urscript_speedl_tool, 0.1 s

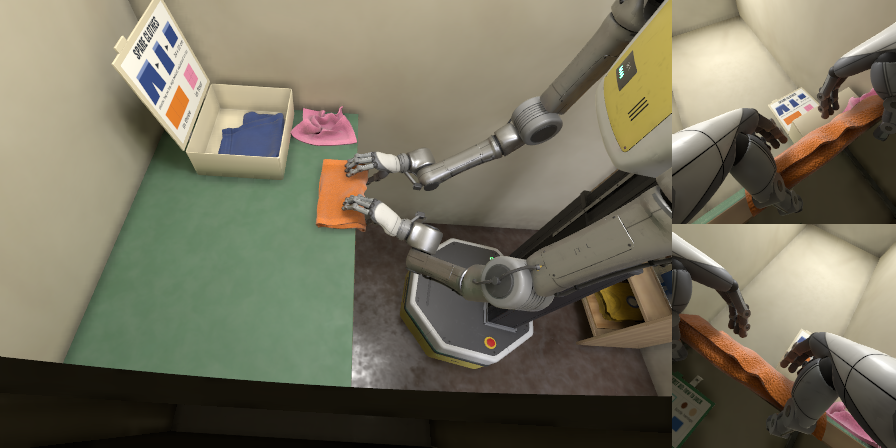R 98 873 681, -81 56 -15, -55 -83 -10, 73, tips 11 7 134, 25 95 135, 6 97 135, -11 97 131. L 90 870 548, -76 56 33, 51 83 -22, 78, tips 11 -3 134, 24 -97 136, 7 -97 136, -11 -98 131. Base. Camera 1654, 3 87 50, 100 -3 0

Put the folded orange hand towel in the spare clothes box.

speedl(in_tool([-0.001, -0.004, -0.017, 0.00, 0.00, 0.00]), a=5) # right
rq_move(98) # right
set_thumb([0.000, 0.000, 0.000]) # right
set_index([0.000, -0.015, 0.000]) # right
set_middle([0.000, -0.010, 0.000]) # right
set_ring([0.000, -0.011, 0.000]) # right
speedl(in_tool([0.002, 0.007, -0.012, 0.00, 0.00, 0.00]), a=5) # left
rq_move(77) # left
set_thumb([0.003, -0.010, 0.000]) # left
set_index([0.000, 0.009, 0.000]) # left
set_middle([0.000, 0.010, 0.000]) # left
set_ring([0.000, 0.011, 0.000]) # left
set_base([0.000, 0.000, 0.00])
